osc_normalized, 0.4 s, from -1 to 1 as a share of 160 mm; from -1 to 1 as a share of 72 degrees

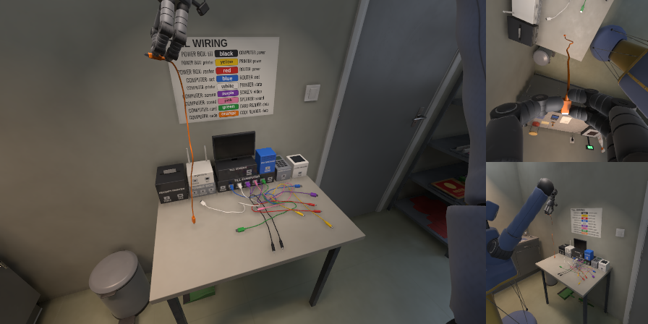R 705 5 1464, -13 39 -91, -95 -30 1, 6, tips 0 -17 159, 15 10 161, -15 15 162. Base. Head -17 32. Camera 142 -30 1501, 81 -25 -54, -29 -96 0

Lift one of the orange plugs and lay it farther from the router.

[-0.189, 0.317, 0.002, -0.006, -0.002, -0.017, 1.00, 0.000, 0.000, 0.000, 0.000, 0.000, 0.000, 0.000, 0.000, 0.000, 0.000, 0.000, 0.000, 0.000, 0.000]
